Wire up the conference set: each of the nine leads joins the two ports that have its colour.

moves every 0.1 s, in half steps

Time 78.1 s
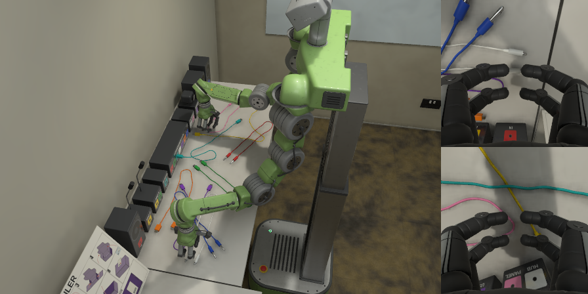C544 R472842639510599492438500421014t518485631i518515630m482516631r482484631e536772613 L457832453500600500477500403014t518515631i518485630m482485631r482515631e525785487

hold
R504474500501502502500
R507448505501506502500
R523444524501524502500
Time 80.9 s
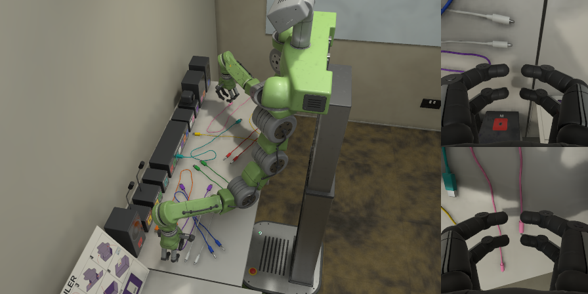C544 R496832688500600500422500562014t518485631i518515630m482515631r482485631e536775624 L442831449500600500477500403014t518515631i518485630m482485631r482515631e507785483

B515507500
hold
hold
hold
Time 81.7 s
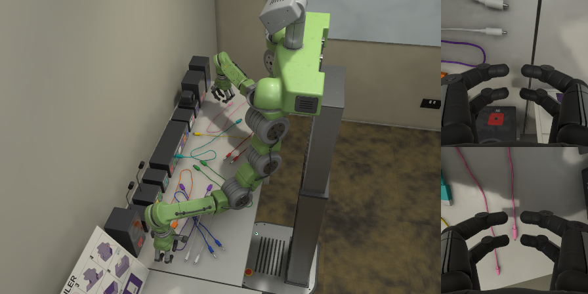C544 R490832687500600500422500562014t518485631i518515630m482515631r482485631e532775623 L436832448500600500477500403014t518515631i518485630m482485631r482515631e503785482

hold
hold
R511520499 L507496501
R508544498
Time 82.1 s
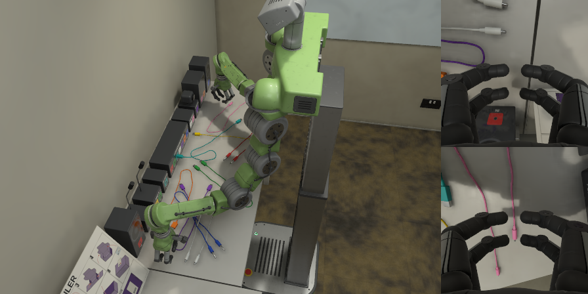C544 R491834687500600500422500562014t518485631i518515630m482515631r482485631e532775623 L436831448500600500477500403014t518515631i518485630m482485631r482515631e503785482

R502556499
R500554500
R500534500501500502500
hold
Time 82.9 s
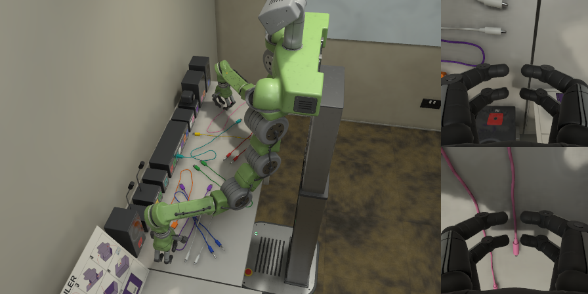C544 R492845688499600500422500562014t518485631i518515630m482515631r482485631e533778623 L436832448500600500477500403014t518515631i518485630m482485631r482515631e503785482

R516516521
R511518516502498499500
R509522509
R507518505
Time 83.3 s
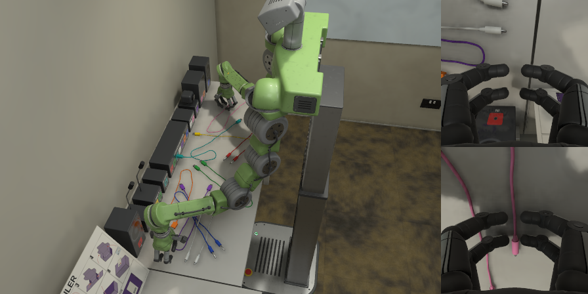C544 R494849692500600500421500562014t518485631i518515630m482515631r482485631e533778625 L436832448500600500477500403014t518515631i518485630m482485631r482515631e503785482

R504512500
hold
hold
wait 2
Rt500502500i500497500m500497500r500503500
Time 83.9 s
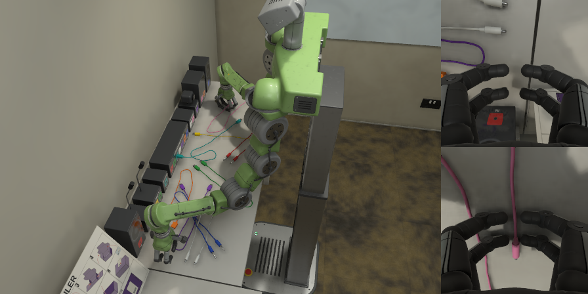C544 R494851692500600500421500562014t518485631i518515630m482515631r482485631e533779625 L436832448500600500477500403014t518515631i518485630m482485631r482515631e503785482

Rt500504500i500495500m500495500r500505500
Rt500504500m500495500r500505500
Rt500504500i500495500m500495500r500505500
Rt500504500i500495500m500495500r500505500
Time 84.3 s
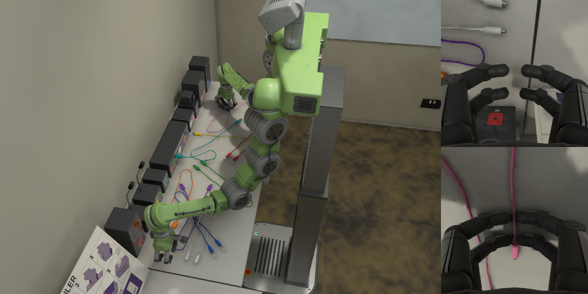C544 R494851692500600500421500562005t518489631i518510631m482510631r482489631e533779625 L436832448500600500477500403014t518515631i518485630m482485631r482515631e503785482

Ri500495500m500495500r500505500
Rt500504500i500495500m500500499r500500499
Rt500504500i500495500m500500499r500500499
Rt500505500i500494500
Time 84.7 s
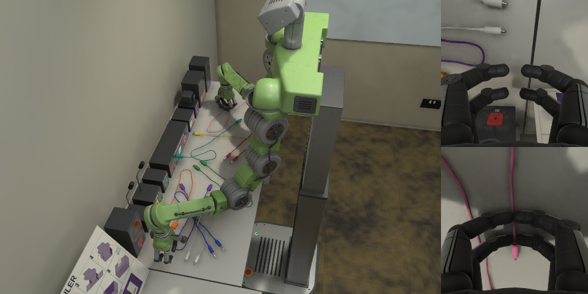C544 R494851692500600501421500562000t518492632i518507632m482510631r482490631e533779625 L436832448500600500477500403014t518515631i518485630m482485631r482515631e503785482

Rt500503499i500496499
Rt500507494i500489492m500489494r500510494
Rt500513489i500481485m500481488r500519488
Rt500511492i500484489m500486492r500514492
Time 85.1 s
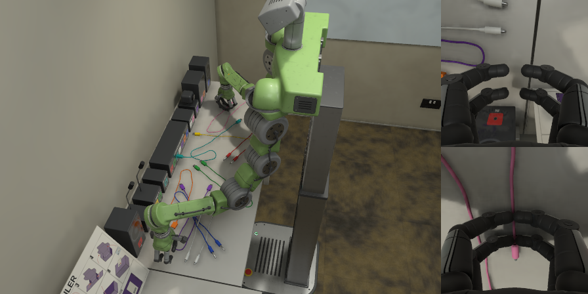C544 R494851692500600500421500562000t518492632i518506632m482508630r482491630e533779625 L436832448500600500477500403014t518515631i518485630m482485631r482515631e503785482

Rt500510493i500485490
Rt500511493i500484489
Rt500511492i500483488m500486491r500515491
Rt500512492m500485491
Rt500512491i500482487m500484490r500516490
R502498499i500481486m500483489r500517489
R502490499t500513491
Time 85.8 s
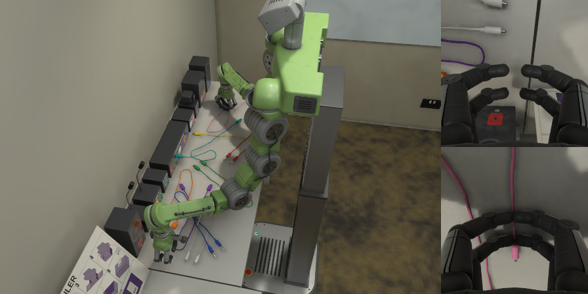C544 R494850692500600500421500562000t518492632i518506632m482508630r482492630e533779625 L436832448500600500477500403014t518515631i518485630m482485631r482515631e503785482

R502480499t500512491i500482487m500485490r500516490
R502470499t500510493i500486490m500488493r500512493
R502466499
R501476502
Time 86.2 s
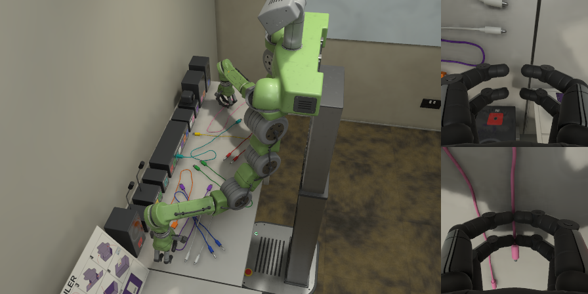C544 R494844692500600501421499562000t518492632i518506632m482508630r482492630e533778625 L436832448500600500477500403014t518515631i518485630m482485631r482515631e503785482

R502492499
hold
hold
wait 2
R499474494
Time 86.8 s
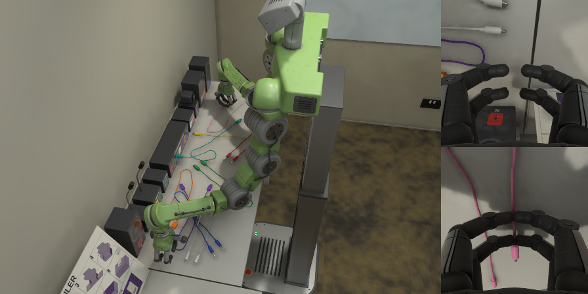C544 R494844691500600500421500562000t518492632i518506632m482508630r482492630e533778625 L436832448500600500477500403014t518515631i518485630m482485631r482515631e503785482

R493450483498494501500
R487438464498464501500i500484490m500487492r500514492
R482442444498432501500t500512491i500482487m500484490r500516490
R477462430498416501500t500514490i500480485m500482488r500518488
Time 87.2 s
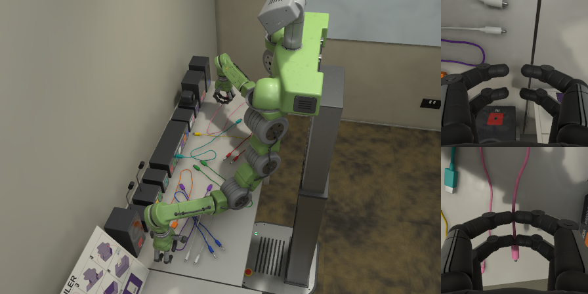C544 R491833685499600500408499540000t518492632i518506632m482508630r482492630e534776620 L436832448500600500477500403014t518515631i518485630m482485631r482515631e503785482

R477486426497410499500t500515488i500477482m500480485r500520485
R479498429496410497500t500517487i500475480m500478483r500522483
R480500436497410499500t501518485i500474478m500476481r500524481
R482500439496410500500e505486472 Le500502500
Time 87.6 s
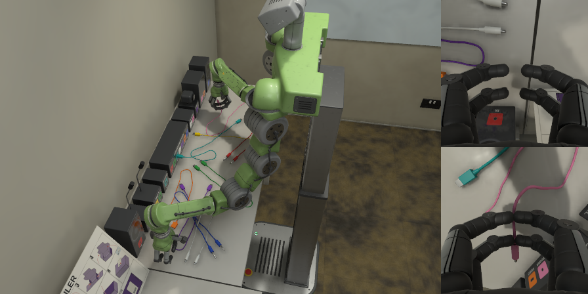C544 R486831668501600498406500465000t518493632i518506632m482508630r482492630e535776612 L436832448500600500477500403014t518515631i518485630m482485631r482515631e503785482

R480500440495410498500
R478500439496410497500t500518486
R472504442499410498500
R463520454499414498500
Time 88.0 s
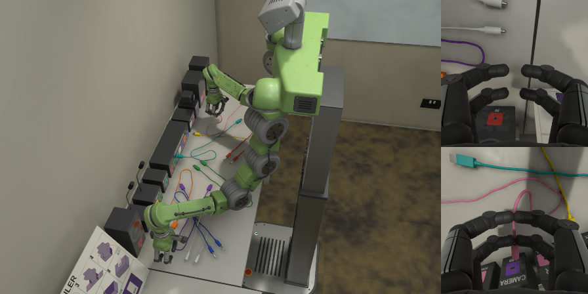C544 R480832655504600498449501414000t519493631i518506632m482508630r482492630e536773607 L436832448500600500477500403014t518515631i518485630m482485631r482515631e503785482

R453540469499422498500
R456546488497452499500
R466540501
R484524504
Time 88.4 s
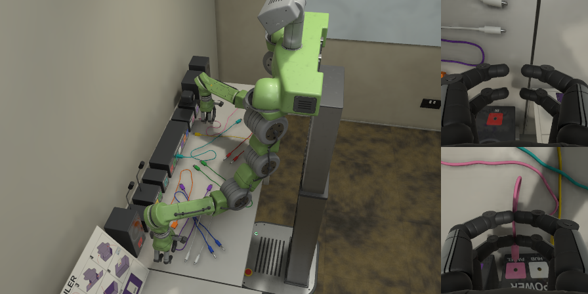C544 R471841653506600498476500403000t519493631i518506632m482508630r482492630e530774608 L436832448500600500477500403014t518515631i518485630m482485631r482515631e503785482

hold
Rt499516487i500475480m500478483r500523483
R503498501501500502500t499513490i500480485m500482488r500518488
Rt500509494i500485491m500488493r500512493
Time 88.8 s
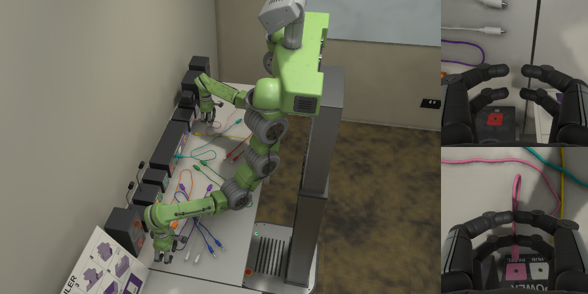C544 R471841653506600498476500403000t519493631i518506632m482508630r482492630e530775609 L436832448500600500477500403014t518515631i518485630m482485631r482515631e503785482

hold
hold
Ri500485490
Rr500513492
hold
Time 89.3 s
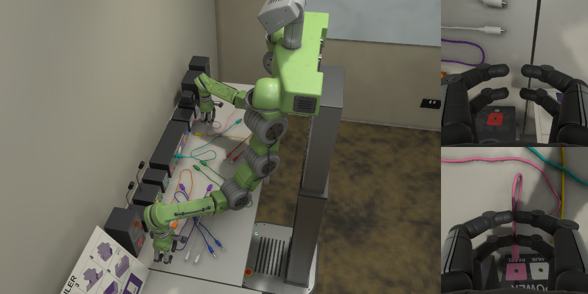C544 R471841653506600499476500403000t519493632i518506632m482508631r482492631e530775609 L436832448500600500477500403014t518515631i518485630m482485631r482515631e503785482

R501498502
hold
hold
R502500499
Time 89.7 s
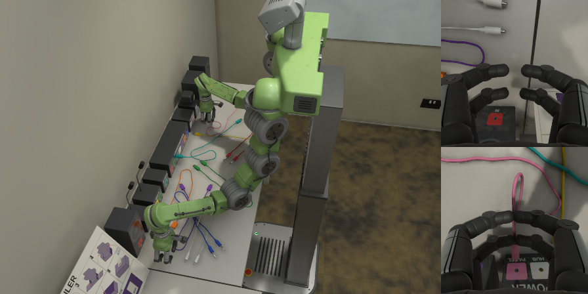C544 R471841653506600499476500403000t519493632i518506632m482508631r482492631e529775609 L436832448500600500477500403014t518515631i518485630m482485631r482515631e503785482

R494498501
R477494504
R472494507
R480500505499500498500
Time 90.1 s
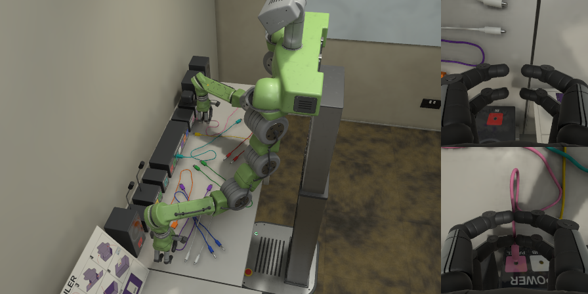C544 R467841654506600499476500403000t519493632i518506632m482508631r482492631e526774611 L436832448500600500477500403014t518515631i518485630m482485631r482515631e503785482

R488504502
R492506502
R492504502
R491498500501500502500
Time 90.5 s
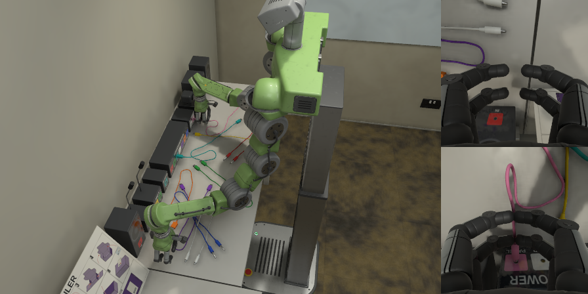C544 R464842655507600498475500403000t519493632i518506632m482508631r482492631e523773612 L436832448500600500477500403014t518515631i518485630m482485631r482515631e503785482

R489496501t500511492i500484489m500486491r500514491
R486496503t500512491i500482487m500484489r500516489
R487496505t500514489i500479484m500481487r500519487
Rt499515488i500477482m500479485r500521485
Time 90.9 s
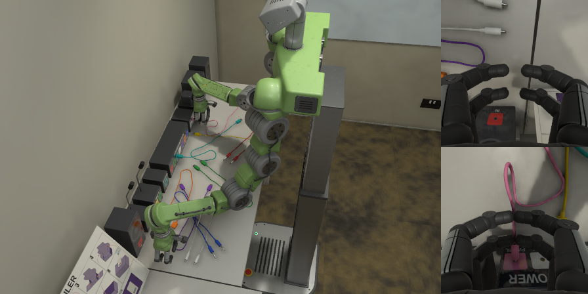C544 R463842655507600498475500403000t519493632i518506632m482508631r482492631e522773613 L436832448500600500477500403014t518515631i518485630m482485631r482515631e503785482

Rt499517487i500475480m500477483r500523483
Rt500518485i500473477m500475480r500525480
hold
R487492505
R481488506
R475488509
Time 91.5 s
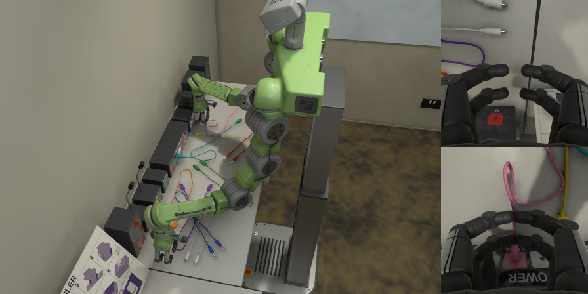C544 R463842655507600498475500403000t519493632i518506632m482508631r482492631e522773613 L436831448500600500477500403014t518515631i518485630m482485631r482515631e503785482

R471488509
R473492508
hold
Rr500525481
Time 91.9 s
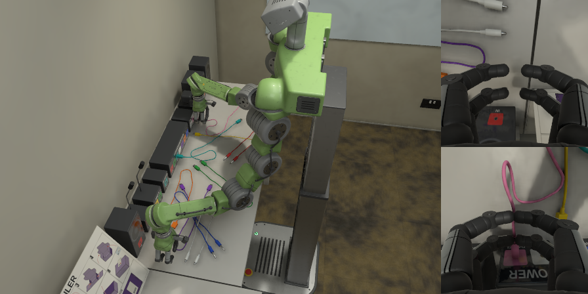C544 R462841655507600498475500403000t519493632i518506632m482508631r482492631e520772614 L437831448500600500477500403014t518515631i518485630m482485631r482515631e503785482

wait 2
R473492508
R469490510
hold
R471488509
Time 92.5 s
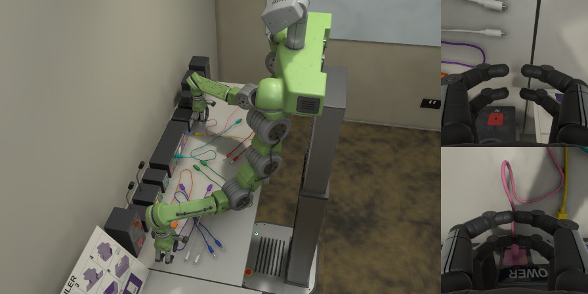C544 R462841655507600498475499403000t519493632i518506632m482508631r482492631e520772614 L437831448500600500477500403014t518515631i518485630m482485631r482515631e503785482

R477490508
R485494506
R491496505
R493496504
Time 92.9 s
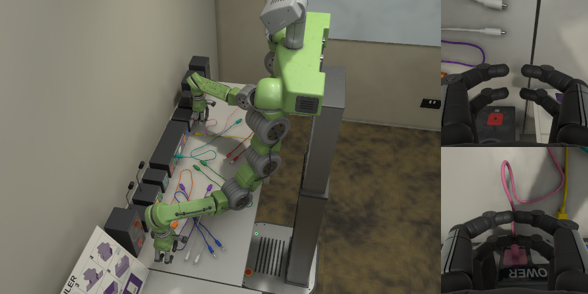C544 R462841655506600498475500403000t519493632i518506632m482508631r482492631e521772613 L436831448500600500477500403014t518515631i518485630m482485631r482515631e503785482

R495496503 L498500501
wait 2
Ri500474478m500476481
Rt500512490i500481485m500482487r500519487
Rt500501496i500496494m500496495r500505495
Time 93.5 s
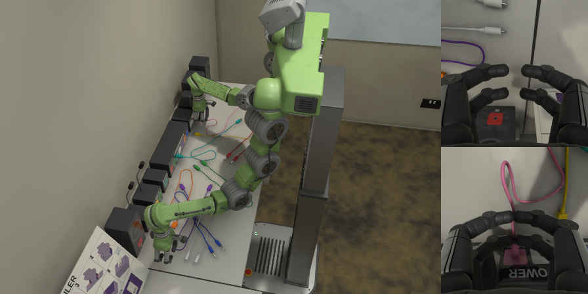C544 R462841655506600498475500403000t519493632i518506632m482508631r482492631e521772613 L436831448500600500477500403014t518515631i518485630m482485631r482515631e503785482

Rt500493498i500508498m500506499r500495499
Rt499492499i500510499m500508500r500493500
Rt499492501i500511501m500508501r500492501
R497498502t500497501i500505501m500507502
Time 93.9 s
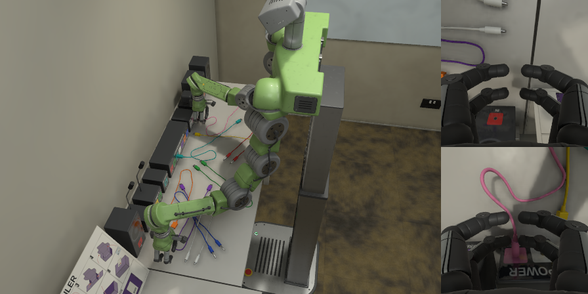C544 R461841655506600499476500403013t518485630i518514630m482514630r482486630e521772613 L436832448500600500477500403014t518515631i518485630m482485631r482515631e503785482

Rm500502501r500498501
hold
Rm500498500r500501500
R504494500
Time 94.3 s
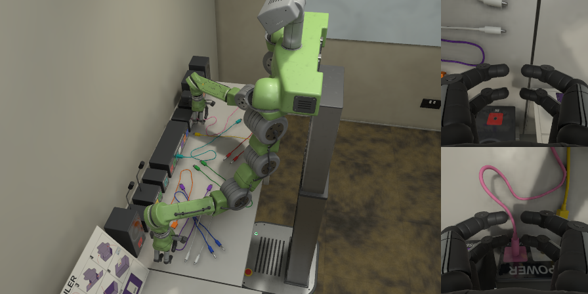C544 R461841655506600499476500403015t519485631i518516630m482516631r482484631e521772613 L436832448500600500477500403014t518515631i518485630m482485631r482515631e503785482

R508474498m500499500
R518454499500504500500
R542450513500522500500
R564456528500542500500
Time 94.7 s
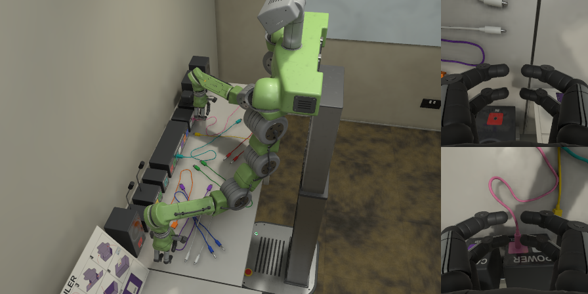C544 R465833656506600499469500405015t519485631i518516630m482515631r482484631e524771612 L436832448500600500477500403014t518515631i518485630m482485631r482515631e503785482

R577474544500556500500
R579492555501564502500
R576500558501572502500e529506511
R574502559500576500500e526504513
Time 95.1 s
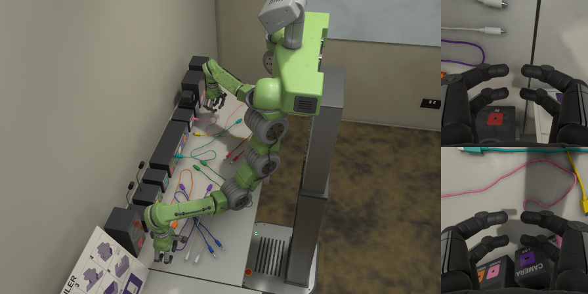C544 R481830667503600497429500429015t519485631i518516630m482515631r482484631e532772613 L436832448500600500477500403014t518515631i518485630m482485631r482515631e503785482

R573502560500578500500e522504515
R573502560503578501500
R574498562504580500500
R572498563502580499500
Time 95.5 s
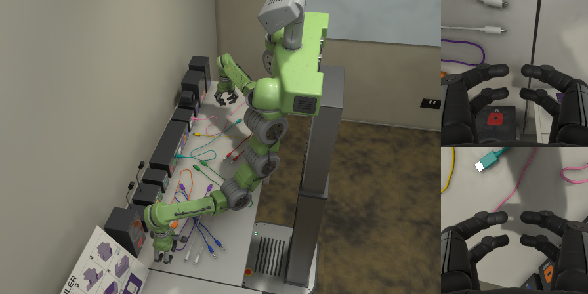C544 R497830680500600497402499482015t519485631i518515630m482515631r482484631e537774617 L436832448500600500477500403014t518515631i518485630m482485631r482515631e503785482

R571500566502576499500
R572500567503574498500
R572500567503570498500
R569506567503564498500
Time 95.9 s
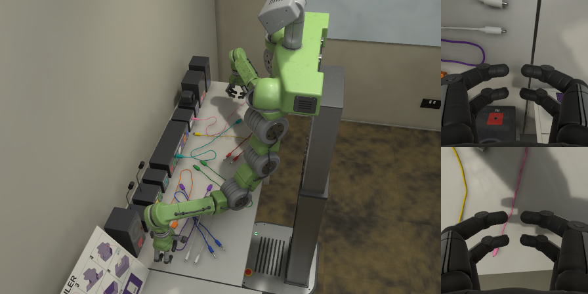C544 R512831695499600498407500537015t519485631i518515630m482515631r482484631e540774624 L436832448500600500477500403014t518515631i518485630m482485631r482515631e503785482

R561530560503554498500
R548556549502544499500
R530562529502524499500
R514552513
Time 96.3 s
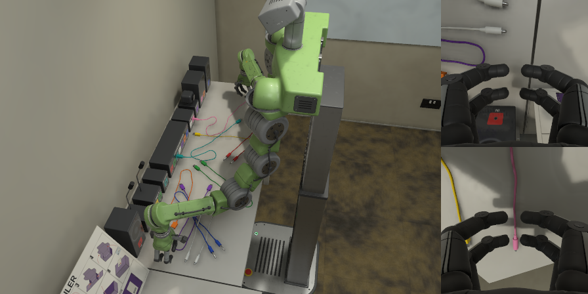C544 R522839705500600499423501564015t519485631i518515630m482515631r482484631e542776631 L436831448500600500477500403014t518515631i518485630m482485631r482515631e503785482

R504530503503500501500
R502508499
hold
hold
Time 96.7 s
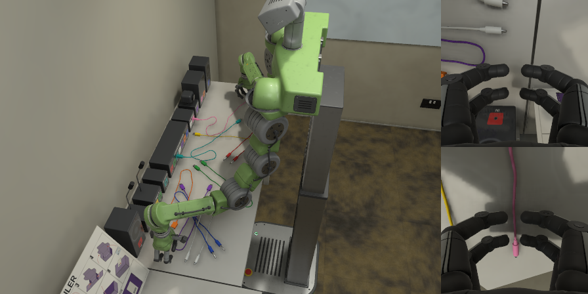C544 R523844706500600500424500565015t519485631i518515630m482515631r482484631e543777631 L436832448500600500477500403014t518515631i518485630m482485631r482515631e503785482

hold
hold
R510504510
R519510522500498500500
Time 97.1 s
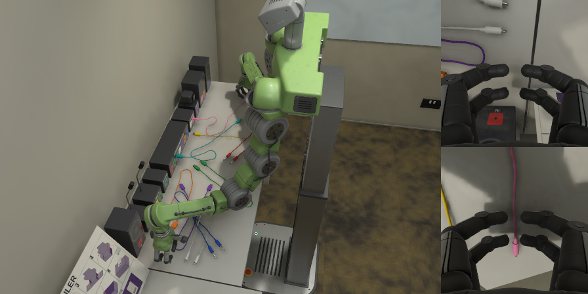C544 R525845707500600500424500564015t519485631i518515630m482515631r482484631e543776632 L436832448500600500477500403014t518515631i518485630m482485631r482515631e503785482

R517516523
R513520516500498500500
R509520509
R506518503
